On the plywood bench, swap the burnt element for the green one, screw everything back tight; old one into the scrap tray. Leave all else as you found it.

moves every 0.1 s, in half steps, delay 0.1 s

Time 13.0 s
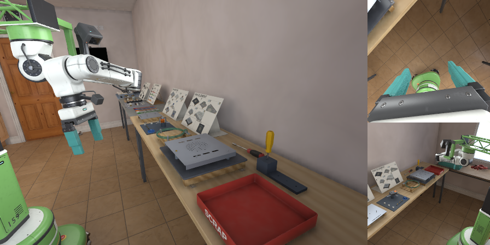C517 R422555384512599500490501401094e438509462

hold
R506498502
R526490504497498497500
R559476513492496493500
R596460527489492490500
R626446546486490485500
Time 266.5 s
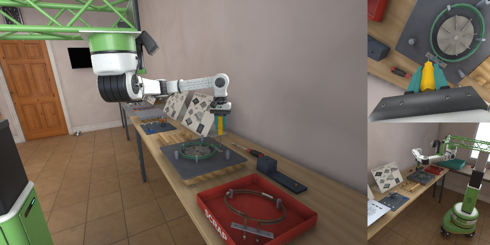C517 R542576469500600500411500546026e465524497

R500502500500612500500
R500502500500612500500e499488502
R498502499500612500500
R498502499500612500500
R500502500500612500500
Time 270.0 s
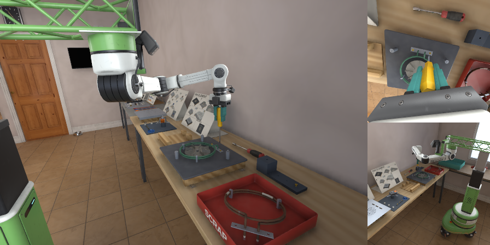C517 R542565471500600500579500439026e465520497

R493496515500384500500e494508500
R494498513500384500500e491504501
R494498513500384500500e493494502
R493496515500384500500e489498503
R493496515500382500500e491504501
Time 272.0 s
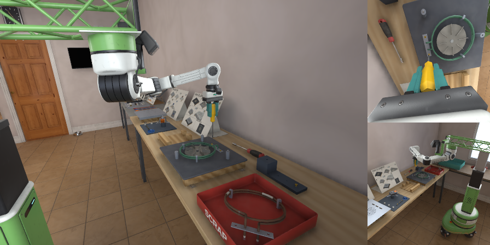C517 R535563486500600500412500453026e455521499

R498514508500438500500e494506500
R497518503501472498500
R498514499502492501500
R501508498500498500500
hold
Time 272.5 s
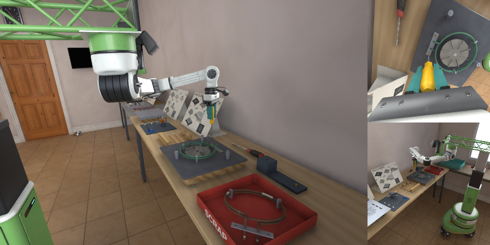C517 R534567488500600500444500417026e454523499

hold
R498500499
hold
hold
hold
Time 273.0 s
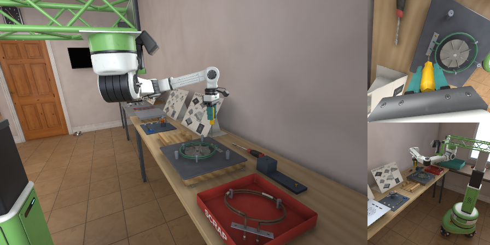C517 R534568488500600500444500417026e454523499

R500510500
R500522500
R499526502
R498524499
R498522499
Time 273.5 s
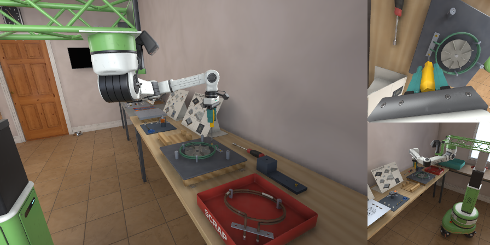C517 R534572488500600500444500417026e453526498

R500516500502508501500
R500508500500546500500e497494501
R500502500500588500500e497484503
R500502500500612500500
R501502498502616501500
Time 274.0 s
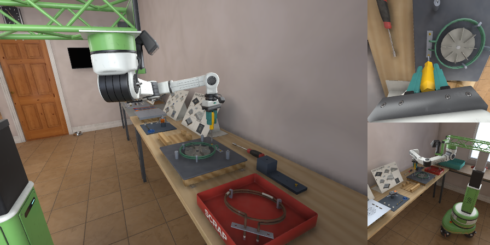C517 R534575488500600500409500458026e453525499

R501502498502616501500e501484503
R500502500500616500500
R498502499500616500500e499486502
R498502499500616500500
R500502500502616501500
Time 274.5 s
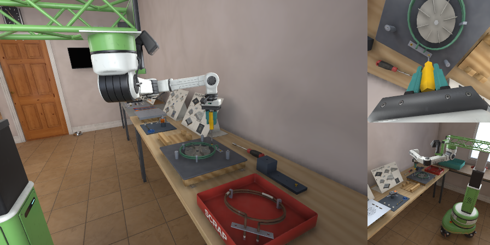C517 R534575488501600500419500559026e452522499

R500502500501616503500
R500502500501616503500
R498502499500616500500
R498502499500616500500
R498502499500616500500
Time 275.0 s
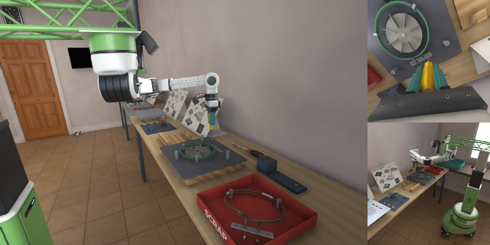C517 R534575488501600500501500600026e452521499

R500502500501616503500
R500502500501616503500
R500502500502614501500
R498502499500614500500
R500502500500616500500e501512498
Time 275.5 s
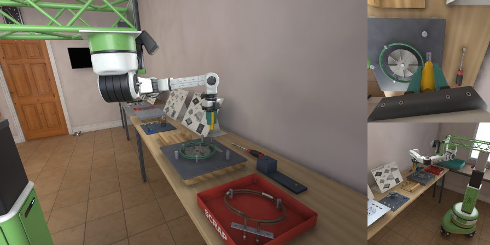C517 R534575488501600500588499548026e452521499

R500502500501616503500
R500502500501616503500
R500502500500616500500
R500502500500616500500
R500502500500616500500
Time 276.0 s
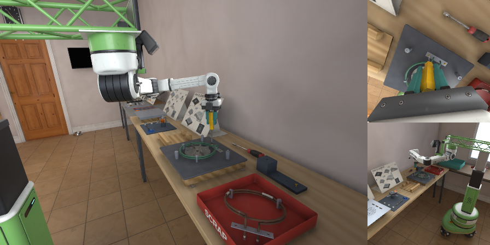C517 R534575488500600500585500447026e452522499

R500502500500616500500
R500502500500608500500e503508499
R500502500502568501500
hold
R500502500500504500500
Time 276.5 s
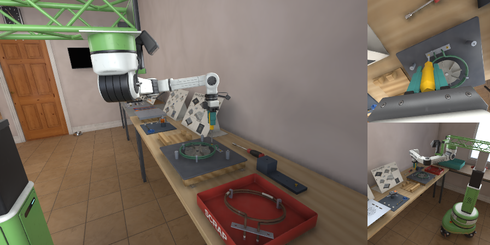C517 R534575488500600500518500402026e452522499

hold
hold
R500494500500484500500
R500488500500464500500
R500488500502430501500
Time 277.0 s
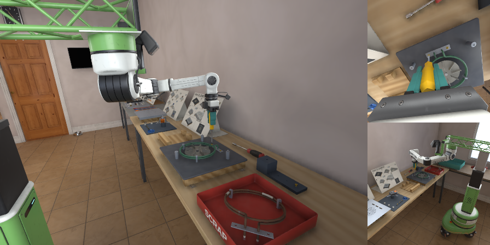C517 R534574488500600499525499403026e452522499

R499494497502398501500e503508499
R499498497500384500500
R498500499500382500500e501512498
R500500500500382500500
R500498500500382500500e501510498
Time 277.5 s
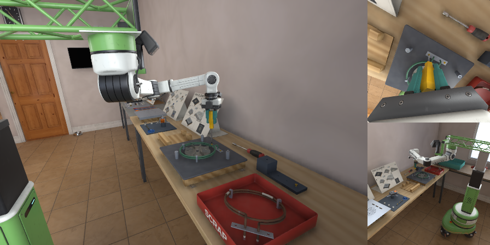C517 R534573488500600500597500474026e453525499

R500500500500382500500
R498500499500380500500
R498500499500380500500e503514497
R500500500500382500500
R500500500500382500500
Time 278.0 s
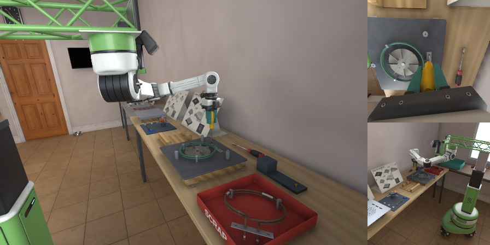C517 R534574488500600500574500567026e453529498

R501500498500380500500e504520495
R501498498500380500500
R500498500502382501500
R501500498500382500500e504518495
R501500498500382500500
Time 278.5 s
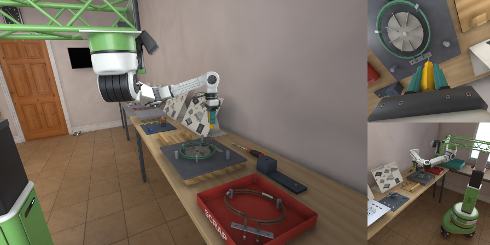C517 R534574488500600500475500597026e454534496

R500498500500384500500
R500500500500386500500e501506498
R500500500500386500500e499496502
R500498500500386500500e499496502
R501500498500386500500e495494503
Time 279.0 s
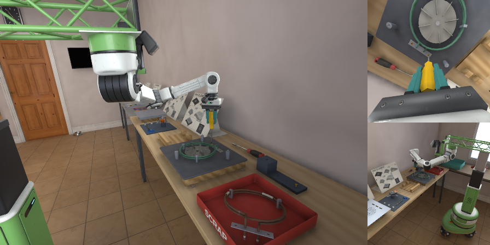C517 R534574488500600500403500524026e455537496

R500498500501388498500
R500498500501388498500e499506497
R500500500500388500500e499496502
R500504500500420500500e499490504
R500508500500470500500e495494503
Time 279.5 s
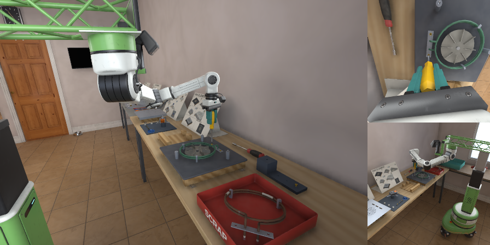C517 R534574488500600500428500431026e455537496

R500508500500530500500e490460511
R500504500500582500500e488438517
R498502499500610500500
R498502499502620501500e496476505
R500502500502622501500
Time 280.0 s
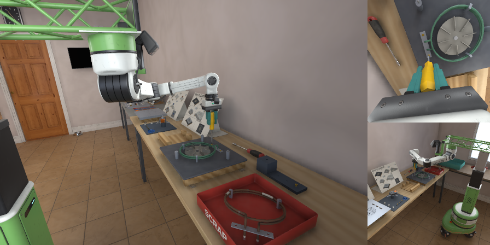C517 R534575488500600500401500489026e453527498

R500502500500622500500e497484503
R500502500500620500500
R498502499500620500500e501482503
R498502499502622501500
R498502499502622501500
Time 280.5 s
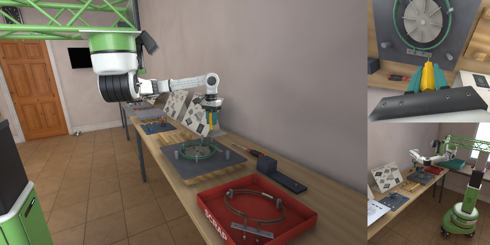C517 R534575488500600500437500578026e452523499

R500502500502622501500e504486501
R500502500499620502500e502496501
R500502500499620502500
R500502500502622501500
R498502499500622500500
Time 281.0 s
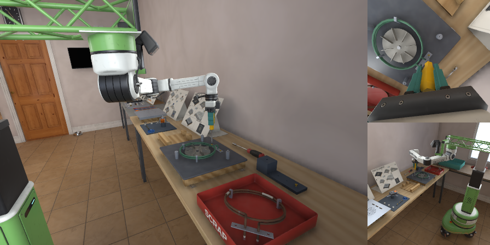C517 R534575488500600500543500590026e452522499

R500502500500620500500
R500502500500620500500
R500502500502622501500
R500502500502622501500
R500502500499620502500
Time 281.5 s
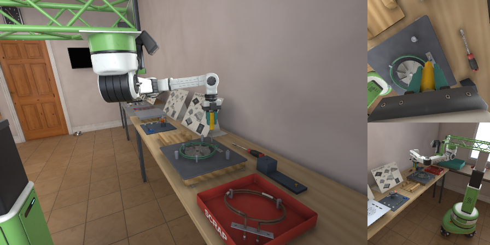C517 R534575488501600500600499501026e452521499

R500502500499620502500e503510499
R500502500500622500500
R500502500500622500500
R500502500500620500500
R500502500502590501500
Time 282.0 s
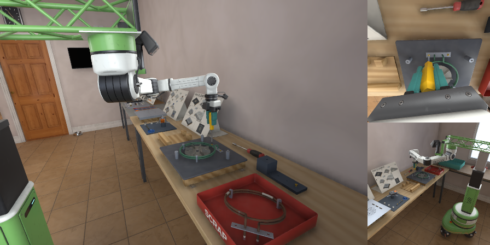C517 R534575488500600500535499406026e452522499

R500502500502542501500
R500502500
hold
hold
R500498500500490500500
R500490500500474500500
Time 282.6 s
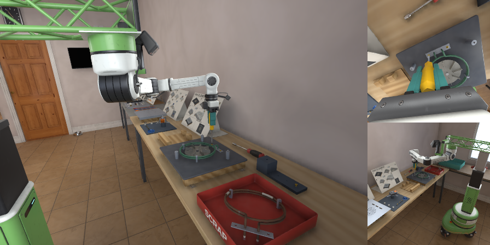C517 R534575488500600500517500402026e452521499

R500488500500444500500
R500492500500410500500
R498498499500388500500
R498498499500382500500
R498498499500382500500e503514497
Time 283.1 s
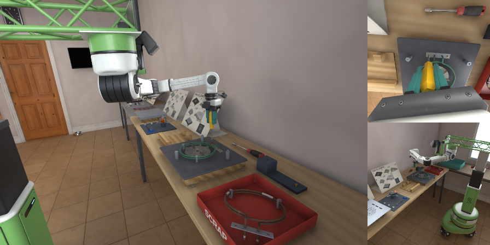C517 R534574488500600500571499429026e452524499

R500500500500382500500
R501500498500380500500e505510497
R501500498500380500500
R500498500500382500500
R498498499500382500500e501518496
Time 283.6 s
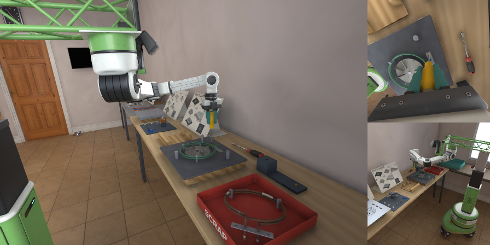C517 R534574488500600500595499531026e453528498

R498500499499380502500
R500500500500380500500e506516496
R501500498500382500500
R501498498500382500500
R501498498500382500500e506520494
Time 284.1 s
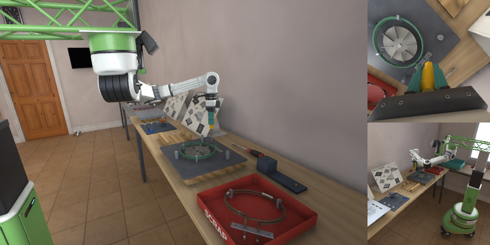C517 R534574488500600500516500599026e454533497

R500500500500382500500
R500500500500382500500e504522493
R500500500500384500500e506512496
R501498498500386500500e499496502
R501500498500384500500
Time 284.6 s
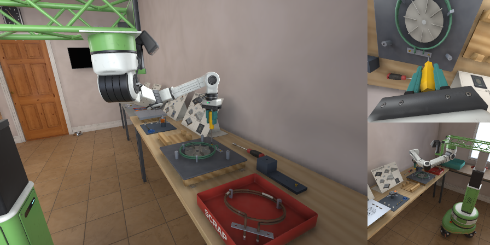C517 R534574488500600500420500560026e455538495

R500500500500382500500e497498501
R500500500500384500500e497494501
R499498502501386498500e497494501
R500500500501386498500e497496501
R500502500500406500500e499496502
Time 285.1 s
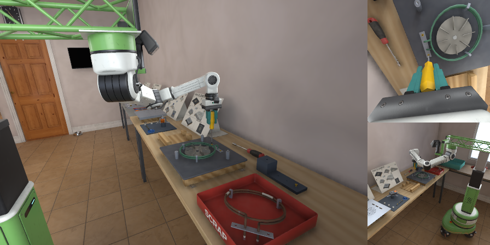C517 R534574488500600500409500459026e455538495

R500506500
R500508500500512500500e491472510
R500506500500570500500e488440517
R500504500500606500500e491448514
R498502499500618500500
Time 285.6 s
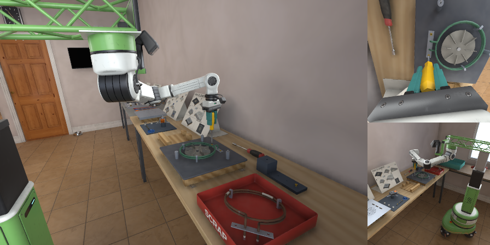C517 R534575488500600500418500443026e454531497

R498502499500622500500e499480504
R498502499500622500500
R498502499500622500500e497482503
R501502498502620501500
R501502498502620501500
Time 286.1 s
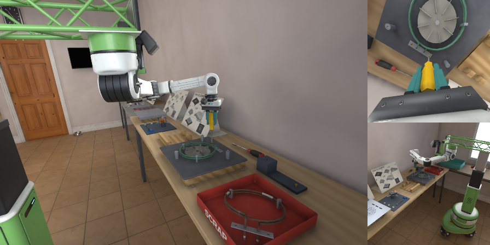C517 R534575488500600500412500548026e452525499

R500502500500622500500e499488502
R498502499500622500500
R500502500500620500500
R500502500502620501500
R500502500500622500500
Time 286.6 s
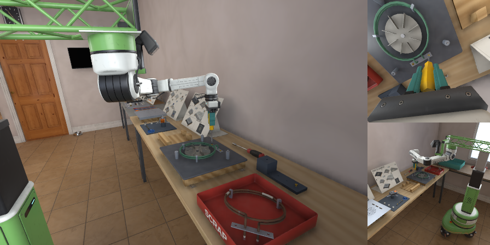C517 R534575488500600500504500600026e452522499

R500502500500622500500
R500502500500620500500
R500502500502620501500
R500502500502622501500
R500502500500622500500
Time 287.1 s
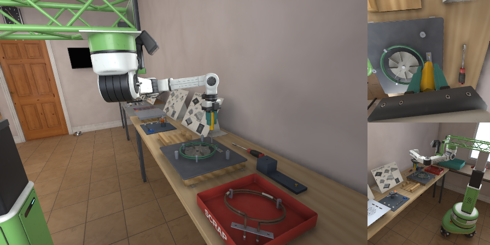C517 R534575488500600500591500540026e452521499

R500502500500620500500
R500502500500620500500
R500502500502622501500e503508499
R500502500502622501500
R500502500500622500500
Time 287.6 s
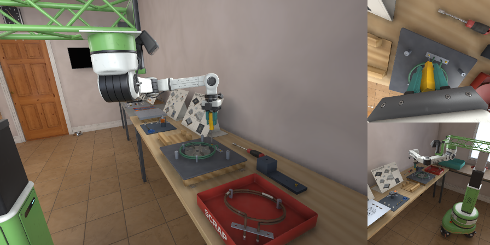C517 R534576488500600500576500435026e452521499

R500502500500602500500e503508499
R500502500500556500500
hold
R500502500500502500500
hold
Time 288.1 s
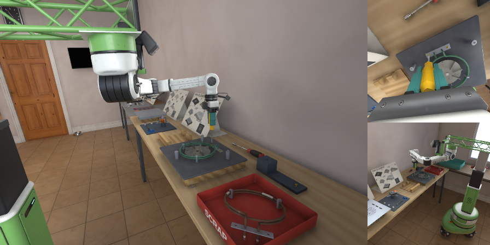C517 R534576488500600499517499401026e452522499

R500500500502494501500
R500492500502480501500
R500488500500454500500
R500490500500418500500
R500496500500392500500
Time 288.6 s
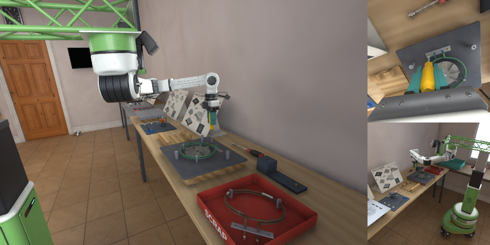C517 R534574488500600500532500405026e452523499

R500498500500384500500e501510498
R498500499500382500500
R498500499500380500500
R501500498500380500500e503516497
R500498500500382500500
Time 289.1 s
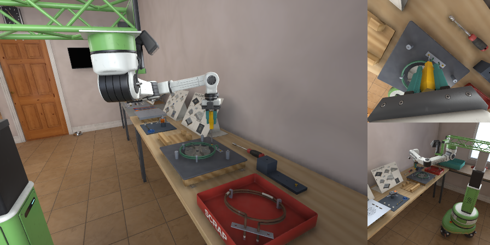C517 R534574488501600500598499481026e452527498

R500498500500382500500e503514497
R498500499500382500500
R499500497500382500500e506516496
R501500498500380500500
R500500500500380500500e506516496
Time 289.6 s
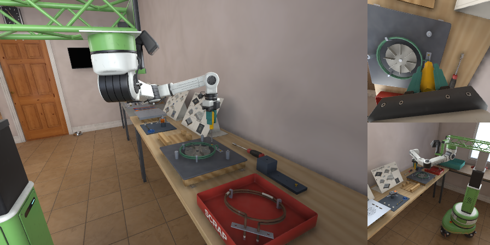C517 R534574488501600500562499578026e453531497

R500500500500382500500
R499498497500382500500
R501500498500380500500e507524492
R500498500500382500500
R500500500500384500500e504520493
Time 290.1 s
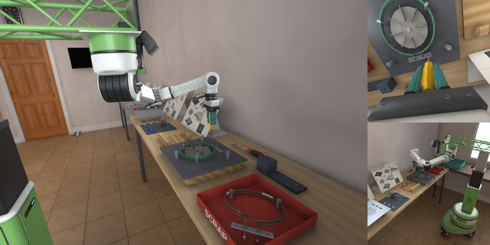C517 R534574488500600501458500591026e455537496

R501500498500386500500e500500500
R500498500500384500500e502498501
R500498500501382498500e500500500
R501502498501384498500e497500501
R500498500500386500500e500502500
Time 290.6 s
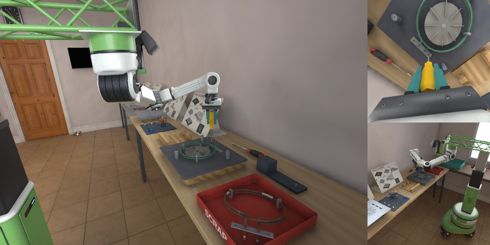C517 R534574488500600500400500506026e455539495

R500498500498386499500e499494502
R500500500498396499500e497494501
R499506502500440500500
R500510500500494500500e494488504
R501508498500552500500e488446517
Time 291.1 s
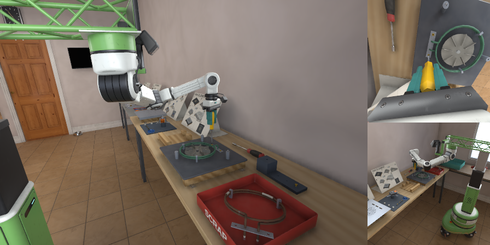C517 R534575488500600500432500426026e455537495

R500502500500596500500e488442517
R500502500500618500500e492462510
R498502499502622501500
R498502499502622501500e499482504
R500502500500620500500
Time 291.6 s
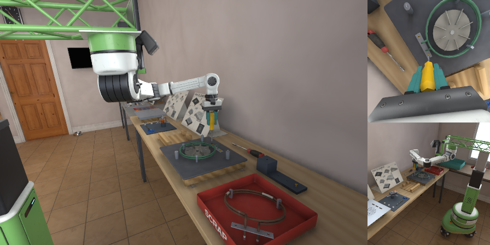C517 R534576488500600500400500498026e453528498

R500502500500620500500e497484503
R500502500500622500500
R500502500502622501500e501484503
R500502500502622501500
R500502500500622500500e499486502
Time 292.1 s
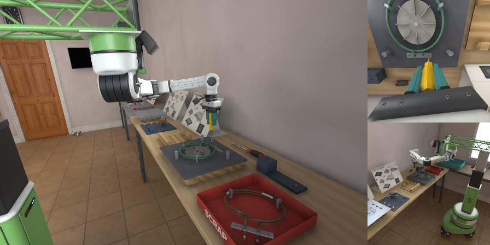C517 R534576488500600500454500589026e452524499

R500502500500622500500
R500502500500622500500
R500502500500622500500
R500502500500620500500
R498502499500620500500
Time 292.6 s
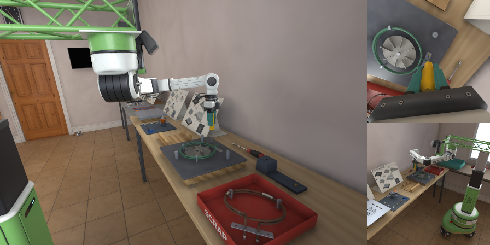C517 R534576488500600500560500580026e452521499

R500502500500622500500
R500502500500622500500
R500502500502622501500
R500502500502622501500e503508499
R500502500500622500500
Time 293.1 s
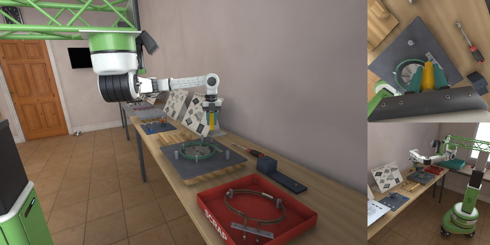C517 R534576488500600500598500482026e452521499

R500502500500620500500
R500502500500620500500
R500502500502614501500
R500502500500572500500
R500502500500526500500
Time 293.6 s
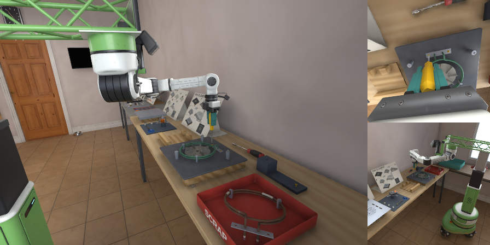C517 R534576488500600500528500404026e452521499

hold
R500502500502500501500
R500502500502498501500
R500494500500484500500
R500488500500464500500
